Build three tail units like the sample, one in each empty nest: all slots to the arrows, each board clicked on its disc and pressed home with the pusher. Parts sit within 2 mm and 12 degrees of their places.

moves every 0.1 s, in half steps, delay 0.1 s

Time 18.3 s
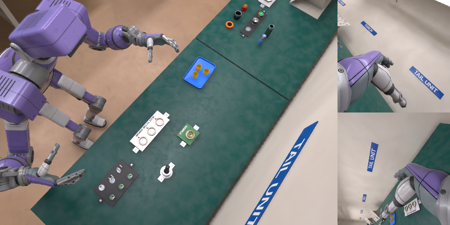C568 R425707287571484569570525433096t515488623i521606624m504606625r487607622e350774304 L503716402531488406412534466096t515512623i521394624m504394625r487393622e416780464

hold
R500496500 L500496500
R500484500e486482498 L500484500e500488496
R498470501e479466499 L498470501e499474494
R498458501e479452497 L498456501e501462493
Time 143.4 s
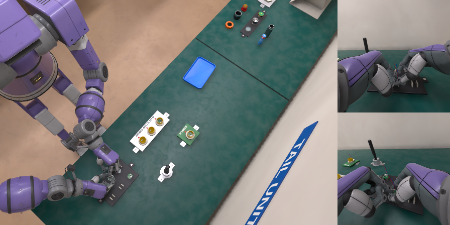C568 R449770281537576554582500443007t515530624i515561626m507545564r490543556e345702258 L450769284504578437409529530000t521456581i518454624m506457575r490460566e427750397

L499524499
L497524500i499499500
hold
hold
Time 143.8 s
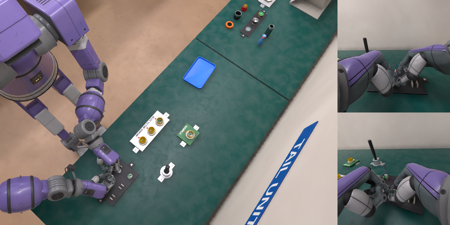C568 R449770281537576554582501443007t515530624i515561626m507545564r490543556e345702258 L450769284504578437409529530000t521456581i518454624m506457575r490460566e427750397

hold
L500504500503500500500
L497504500504500502500i499498501
L496502498
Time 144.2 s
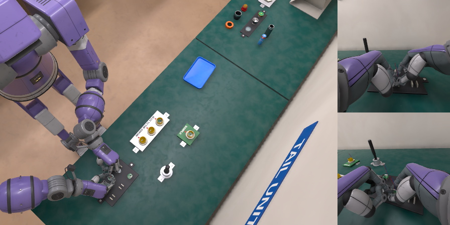C568 R449770281537576554582501443008t515530624i515560626m507545564r490543556e345702258 L449769284504578438409529530000t521456581i517453624m506457575r490460566e427750397

L494500497i499497501
L496504496i499497501
R500500500 L496508496
L499508499i499499500
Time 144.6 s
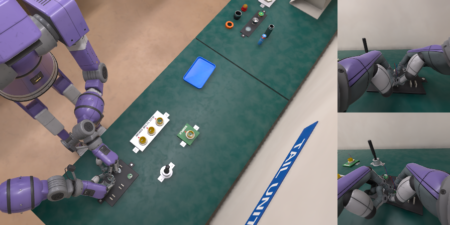C568 R449770281537576554582500443008t515530624i515560626m507545564r490543556e345702258 L449769283504578438409529530000t521456581i517451625m506457575r490460566e426750396

hold
hold
L500512500
L500516500i500501500
L500520500
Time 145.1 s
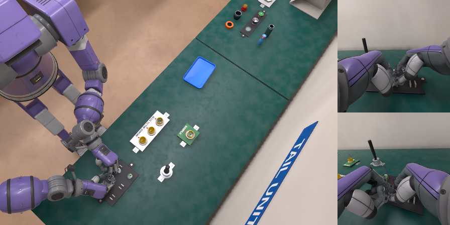C568 R449770281537576554582500443008t515530624i515560626m507545564r490543556e345702258 L449769283504578438409529530000t521456581i517450625m506457575r490460566e426750396

L501522501i500501499
Li500501499
L499522501i500502499
L499522501i500502500
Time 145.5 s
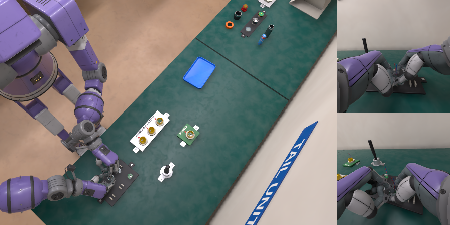C568 R449770281537576554582501443007t515530624i515560626m507545564r490543556e345703258 L449769283504578437409529530000t521456581i517451624m506457575r490460566e426750396

L499524501
Li500504499
Li500502499
Li500502499
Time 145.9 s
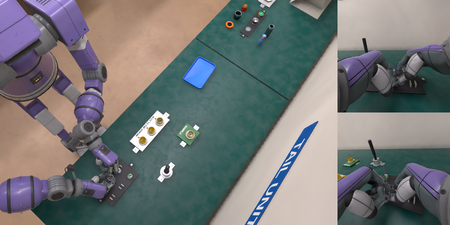C568 R449770281537576554582501443007t515530624i515561626m507545564r490543556e345703258 L449769283504578437409530530000t521456581i517452625m506457575r490460566e426750396

hold
hold
L503500509i500501500
L511476517
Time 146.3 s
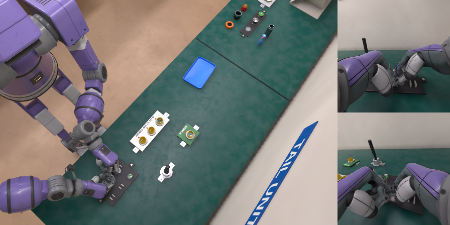C568 R449770281537576554582501443008t516530624i515560626m507545564r490543556e345703258 L449768284504579438409528530000t521456581i517454624m506457575r490460566e426750396

L529448533503498503500i499499500
R500496500499500501500 L544432550501498504500e544492530
R504482507 L553436563501496507500i500498501e561486542
R514464517 L559444568503494509500i500498501e561482547
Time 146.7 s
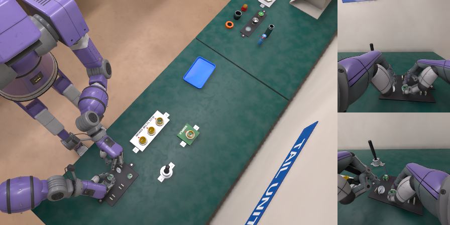C568 R450767282537576553582500443008t516530624i515560626m507545564r490543556e345702258 L458756295502579439407525528000t521456581i518454624m506457575r490460566e434749402

R531456539497502503500 L561452574501494510500e551482554
R547460562496502504500 L561458580501494510500e545482562
R558478574496502504500 L560470584501494510500
R564490580496502504500t500508498 L561478585503494509500
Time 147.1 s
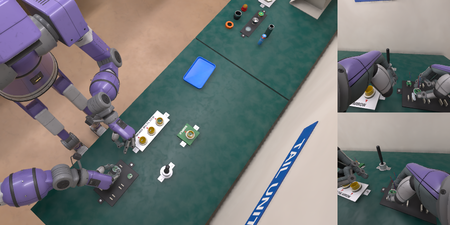C568 R458761292536578551581501442008t516530624i515560626m507545564r490543556e352705259 L469748310500580439405519525000t521456581i518452624m506457575r490460566e443745415

R567500583496502504500e583542527 L559488587503494509500
R565502581494502503500e585536532 L557492590503494509500
R565502581494502503500e588534538 L558496594501494510500
R565502581494504503500e588530544 L558496591501494510500
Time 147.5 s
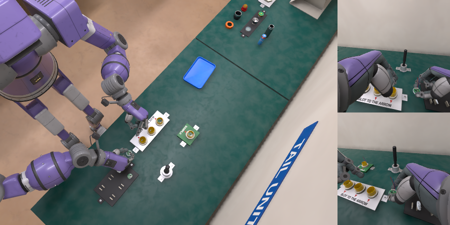C568 R474761312534581547580501440008t515530624i515560626m507545564r490543556e369713266 L483746332496580440403511521000t521456581i518452624m506457575r490460566e449737434

R565504584496504504500e589526551 L558496591501494510500
R564502580496502504500e586520557 L558496591500494508500
R563502578494502503500e582516558 L556498592500494508500
R556502571494502503500e573510558 L555498591501494510500
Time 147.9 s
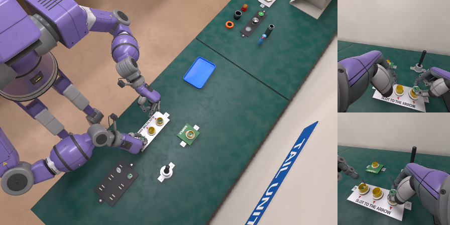C568 R486761326533583544579501439008t515530624i515560626m507545564r490543556e388717277 L493745348494580440402505517000t521456581i518452625m506457575r490460566e451722453

R541508552e551508546 L555496588503494509500
R525512529 L552494582501494507500
R511514512500502500500 L540496564500496506500
R503504503 L528496542
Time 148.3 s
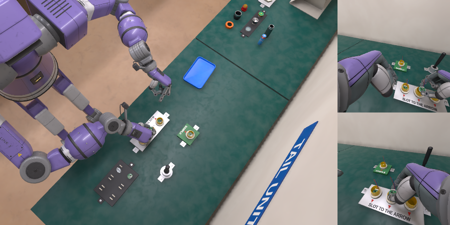C568 R492763334533584543579501438008t515530624i515560626m507545564r490543556e395719284 L504744366491580440401499514000t521456581i518452625m506457575r490460566e450707466

L515500522501498501500
hold
hold
hold
hold
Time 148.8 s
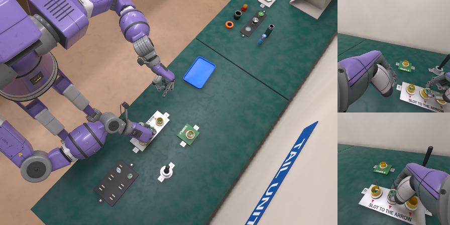C568 R492763334533584543579501438008t515530624i515560626m507545564r490543556e395719284 L505744368491580441401499513000t521456581i518452625m506457575r490460566e450705467

R500504500
R500508500
R500508500
R500506500
hold
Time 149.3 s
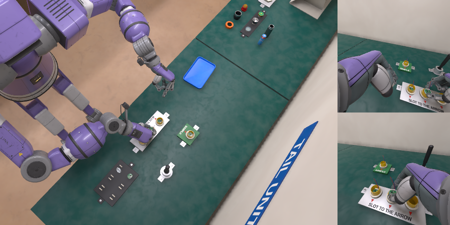C568 R492765334533584543579501438008t515530624i515560626m507545564r490543556e395720285 L505744368491580441401499513000t521456581i518452625m506457575r490460566e450705467

R501502501
R503500503
R503502503
R501502501
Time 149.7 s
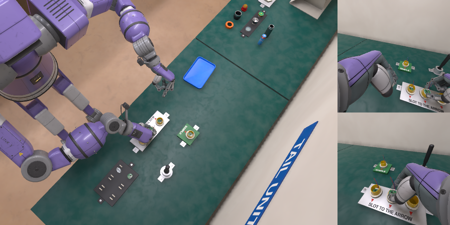C568 R492765334533584543579501438008t515530624i515560626m507545564r490543556e395720285 L505744368491580441401499513000t521456581i518452625m506457575r490460566e450705467

R500504500
R499504499507498493500
R496506496515498486500
R495506494519498482500
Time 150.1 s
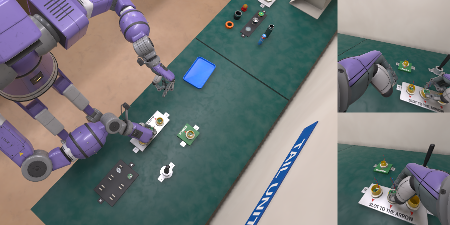C568 R492766334536581547579500439008t515530624i516560626m507545564r490543556e392722285 L505744368491580441401499513000t521456581i518452625m506457575r490460566e450705467

R496506496519498482500
R497504497513498488500
R499502499506500495500
hold
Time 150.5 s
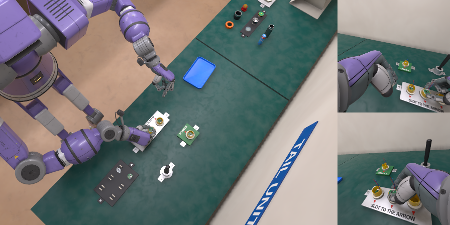C568 R492766334542572555580499440008t515530624i516560626m507545564r490543556e387725284 L505744368491580441401499513000t521456581i518452625m506457575r490460566e450705467

R500502500t500505499i501494498r500499501
Rt500504499i501495498m500499502r500499502
Rm500499503r500499503
Rt500504499i500496499m500500502
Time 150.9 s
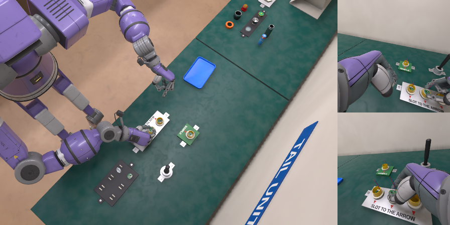C568 R492766334543572555580499440008t515529624i516560625m507544565r490542557e387726284 L505744368491580441401499513000t521456581i518452625m506457575r490460566e450705467

Rt500502500i500499500m500501499r500500499
Rt500499500i500501500m500500498
Ri500501500m500500498
Rt500498500i500502500m500500499
